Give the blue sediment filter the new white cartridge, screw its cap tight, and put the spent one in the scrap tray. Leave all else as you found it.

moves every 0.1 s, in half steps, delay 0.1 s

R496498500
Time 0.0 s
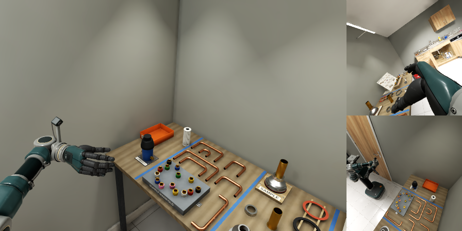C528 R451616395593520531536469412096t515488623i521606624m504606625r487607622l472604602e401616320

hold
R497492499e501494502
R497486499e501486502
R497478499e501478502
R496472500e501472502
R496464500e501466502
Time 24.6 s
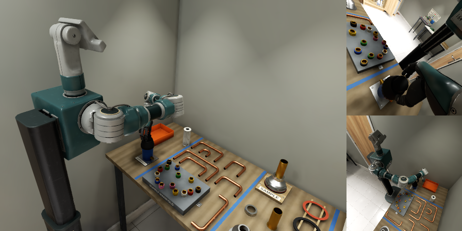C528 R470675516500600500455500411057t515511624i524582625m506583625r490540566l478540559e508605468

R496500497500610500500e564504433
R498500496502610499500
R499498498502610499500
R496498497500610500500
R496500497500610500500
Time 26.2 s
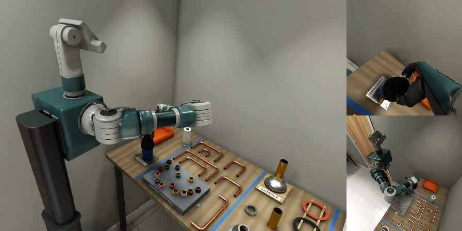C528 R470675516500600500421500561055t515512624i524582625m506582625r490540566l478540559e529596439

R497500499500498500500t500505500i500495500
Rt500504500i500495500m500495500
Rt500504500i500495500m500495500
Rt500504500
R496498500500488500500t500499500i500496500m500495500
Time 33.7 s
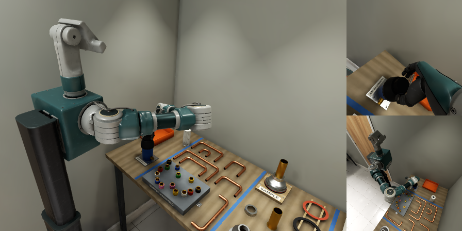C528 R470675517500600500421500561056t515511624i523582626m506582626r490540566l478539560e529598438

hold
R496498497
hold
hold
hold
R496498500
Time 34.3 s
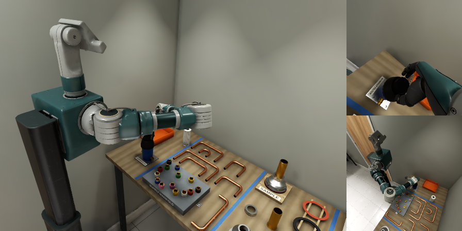C528 R470674517500600500421500561056t515511624i523582626m506582626r490540566l478539560e529597438

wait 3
Rt500505500i500495500m500495500
hold
Ri500495500m500495500
R497500499500498500500t500504500i500495500m500494500
Rt500499500i500495500m500494500
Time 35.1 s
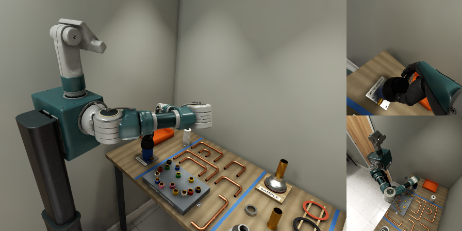C528 R470674517500600500420500560046t515515624i523576626m506576626r490540566l478539560e529598438

R497500499500496500500i500494500m500494500
R496498500500478500500i500494500m500494500
R496496500500454500500t500501500i500499500m500499500
R497496499500424500500t501515498i499494498m500494497r500500499l501500499
R497494499500402500500t502529494i499487497m500488495r500500497l501500497
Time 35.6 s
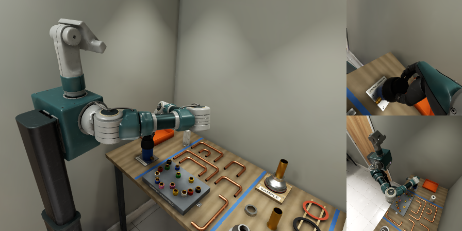C528 R470674516500600500406500534041t515516624i523572626m506571626r490540566l478539560e527602441

R496494500500392500500t502532492i499484496m500484494
R494492501503390501500t502533490i498482495m500483493r500500497
R496490502503388501500t502535489m499482493r500500497l501500497
R496490502502388499500
R496490502502388499500t501534489i498482494r500500497
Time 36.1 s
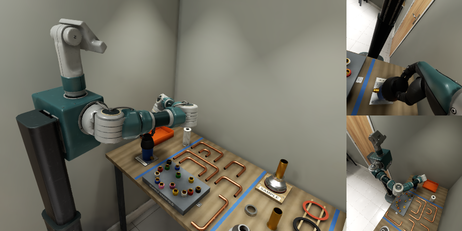C528 R470674516499600500419500442038t517519624i524571625m505571625r490540561l479539555e515606460

R496490502502388499500t500534489i498481494r500500497l500500498
R496490502502388499500e440476561
R496490502501390497500e446472550
R497490504501390497500t498533489r499501498l500501498e455470538
R497492504502388499500e461454533
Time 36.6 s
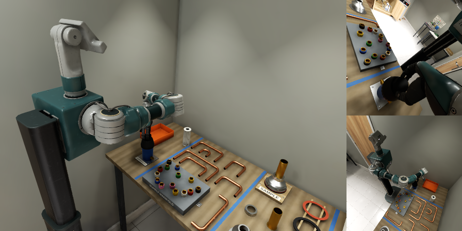C528 R470674516499600499503499400038t517519624i524572625m505571626r490540558l479539553e501602474

R499492503502388499500e473442522
R499492503502388499500e481446515
R498492501502388499500r500502499l500501499
R498492501502388499500
R500494500502388499500
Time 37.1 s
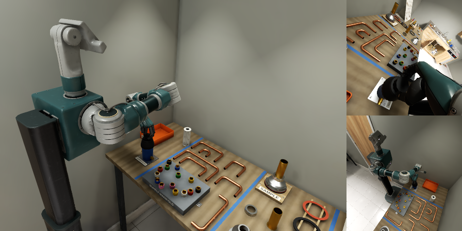C528 R470674516500600499585500447038t515519624i524572625m505571626r490542556l478541551e498590476

R500494500501388502500e525468479
R499494498501388502500
R497496499501388502500e556488453
R496496497501388502500e573518437
R496496497499388503500e580518425
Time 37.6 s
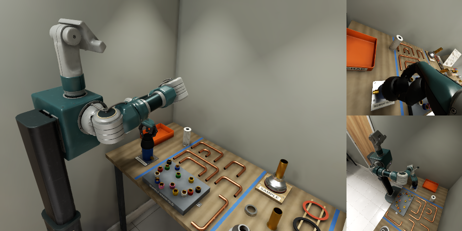C528 R470673517500600500591500541038t515519624i524571625m505571625r490542556l478541551e509587467

R496498497500388504500
R495496496502388504500
R495496496502390504500e548462426
R495496496500394504500e545478425
R494496494500410504500t499534489i498482495r500501500l500501500e543502429
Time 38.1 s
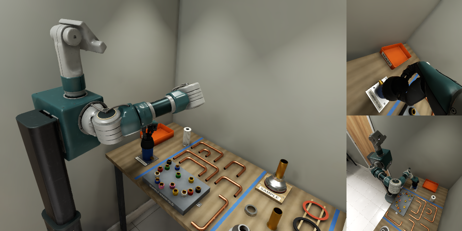C528 R470673517501600500519500598038t515519624i524571625m505571625r490542556l478541551e523582449

R495496496500432504500e528508451
R495496496501460502500
R497496495501484502500
hold
R498496496
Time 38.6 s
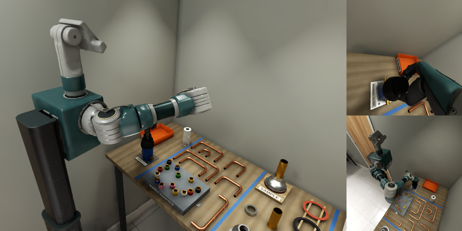C528 R470673517500600501487499599038t513519624i524571625m505572625r490543556l478542551e527584442

Rt501527493i498485497m500484495
Rt500511498i499494499m500494498
R498496496498500501500t500499500i500501500m500501500
R498498496498502501500t500499500
R498498496498506501500t500498500i500501500m500501500
R496500497500524500500t500498500i500501500m500501500
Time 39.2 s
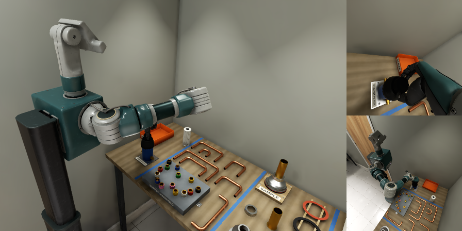C528 R470673517500600500488500599043t514517624i524574626m505575626r490543556l478542551e526583442

R496502497499546498500t500495500i500504500m500504500r500499501l500500501
R496504497497572499500t501493500i500510500m500509499r500498503l501498503
R496504497499594498500t501495500i499510499m501508499r500497505l501497504
R496502500500608496500i499506499m501504499r500498506l500499503e458538573
R494500501500610496500i500499500m501500500r500500504l500499502
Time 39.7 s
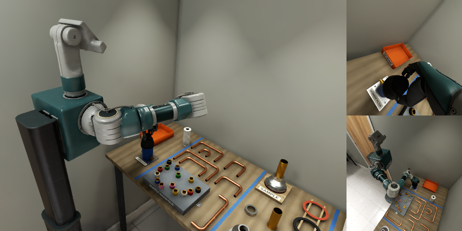C528 R470673516499600500552500585058t514511624i523585625m506583625r490540561l478540555e522593452

R495500503500610496500r500500502l500500502
R496502500501610497500t500501500r500500502
R497500499501612497500r500500502l500500502
R497500499499612498500r500500502e440508558
R497500499499612498500r500500502l501500502e437464560
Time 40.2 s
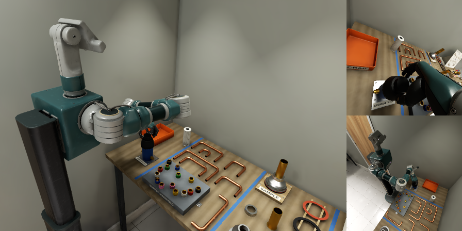C528 R470674516499600500600501504056t515511624i524582625m506582625r490540564l478540557e508602468

R496496502501612497500
R496496502501612497500e454468537
R498498501500610500500l500500501
R498494505502610499500e483504511
R497500499500610500500
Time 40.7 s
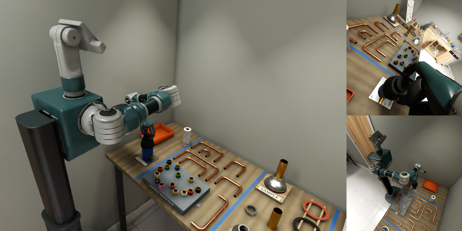C528 R470674517500600500559500419056t515511624i524582625m506582625r490540566l479539559e498597476

R498498501500610500500
R497500499500608500500
R498498501502608499500
R499500498500610500500
R499498498500610500500
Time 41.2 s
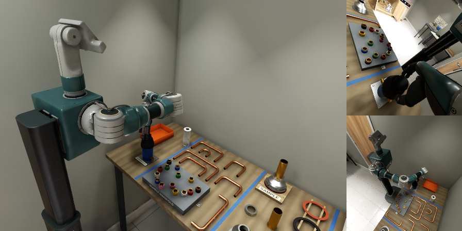C528 R470674517500600500466500406056t515511624i524582625m506582625r490540566l479539559e505604471

R499500498500610500500
R497498499500610500500
R496500497500610500500
R496500497500610500500
R496500497499610498500
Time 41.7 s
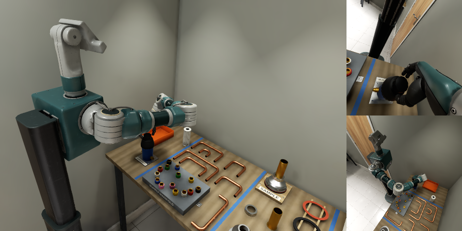C528 R470674517500600500403500476056t515511624i524582625m506582625r490540566l479539559e520606453

R497500499499610498500
R497500499502606499500
R496500497502590499500
R496500497502568499500
R495500498500538500500e506470490
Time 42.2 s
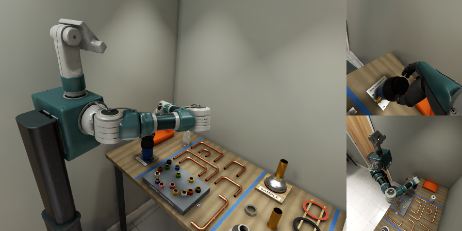C528 R470674517500600500417500556056t515511624i524582625m506582625r490540566l479539559e529599438

hold
hold
hold
hold
hold
Rt500505500i500495500m500495500
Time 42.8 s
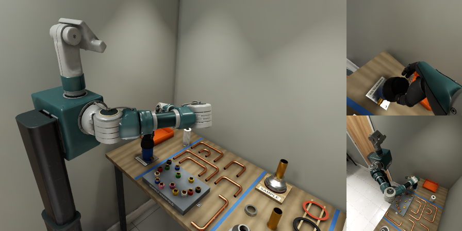C528 R470674517500600500421500561056t515511624i524582625m506582625r490540566l479539559e529597438

hold
Rt500505500i500495500m500495500
Rt500504500i500495500m500495500
R497498499502498499500t500499500i500495500m500495500
R497498499502494499500i500495500m500495500
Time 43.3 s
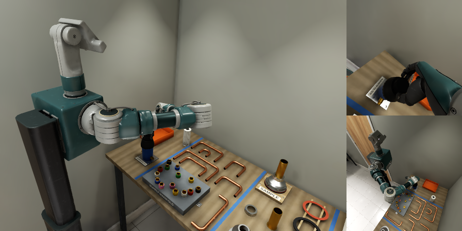C528 R470674516500600500420500560044t515516624i524574625m506574625r490540566l479539559e529597438

R496498500500478500500i500495500m500495500
R496500500500454500500i500497500m500495500
R496498500500426500500t501507499i499496499m500498499
R497498499500404500500t502522497i499491498m500492497r500500498l500500498
R497496499501392502500t503534491i498484495m500486494r500500497
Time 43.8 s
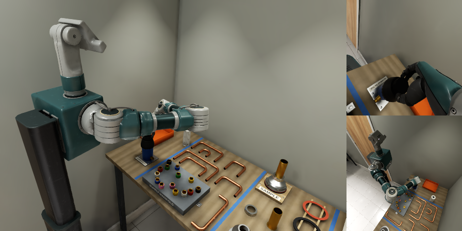C528 R470674516500600500401500516040t516516624i524571625m506571625r490540566l479539559e526604444

R496496502503388501500t502536489i498482494m499483493l501500497
R496496502502388499500t501537488i498479494m499481493r500500497
R496496500502388499500r500500497l501501498
R496496502502388499500l500500498
R496496502502388499500r500500497l500500498
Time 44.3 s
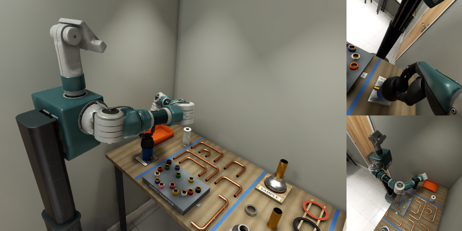C528 R470674516499600500432500427037t517519624i525571625m506570625r490540561l479540555e511606464

R499496503501388497500
R499496503501388497500t499535489r500501497l500501498e446474550
R499496503501388497500
R499496503502390499500
R499498503502390499500r499501498l500501498
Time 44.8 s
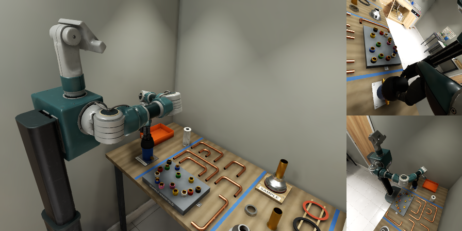C528 R470673516499600499522499403037t516519624i525572626m506571625r490541558l479541553e500601475

R499498503502388499500
R499498503502388499500
R499498503502388499500r500502499e493430504
R498500501503388501500e504436495
R498500501503388501500
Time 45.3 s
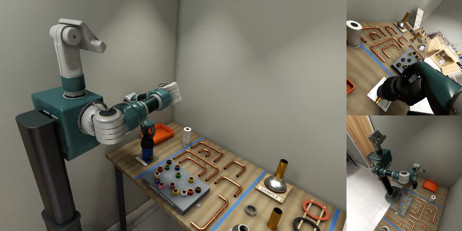C528 R470673516500600499593500464037t514519624i525571626m506571625r490543556l478542551e499588476

R498500501501388502500e537468468
R497502499499388503500e555490454
R496502497499388503500e573524437
R496502497499388503500e573516430
R496504497502388504500
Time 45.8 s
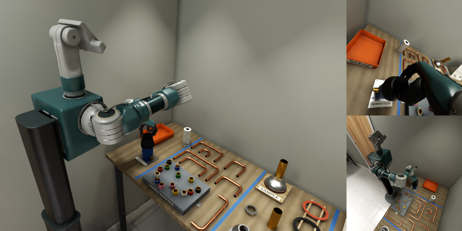C528 R470673517500600500582500558037t514518624i525570625m506570625r490543556l478542551e513587464

R495502496500388504500
R495502496500390504500t503537488
R493502495499394503500e547488424
R494498494500412504500e539506433
R495498496500434504500e525504454
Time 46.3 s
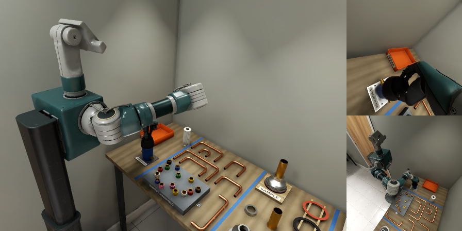C528 R470672517501600500504500600037t514518624i525571625m506570625r490543556l478542551e525583446

R495494496499462503500
R494490494498484501500
hold
hold
R495492496501500502500t502529492i497483496m500485495
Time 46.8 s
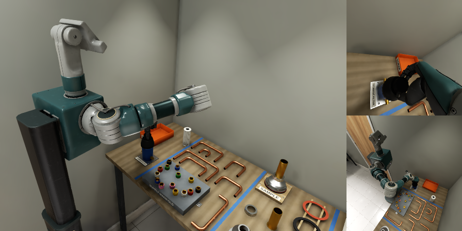C528 R470672517500600500487500599037t515519624i525571626m506571625r490543556l478542551e526582443

R495494496t500511498i499493499m500494498
R495496496498502501500t500499500i501500500m500501500
R495498496498508501500t500498500i500501500
R494500497498526501500t500498500m500501500
R495502496497550499500t500497500i500501500
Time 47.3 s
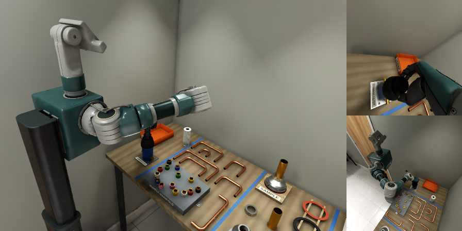C528 R470672517500600501494499600043t514517624i525574626m506575626r490543556l478542551e526583443

R496504497497578499500t500495500i500504499m500503499r500499501l500500501
R497506499499602498500t500493500i499510499m500508499r500498504l500499504
R497504499500612496500t501495500i498510499m500508499r500499503l500499503
R496502502500614496500t501498500i499506500m500505500r500498506l501498505
R496500502501616497500i499500500r500499504l500500503
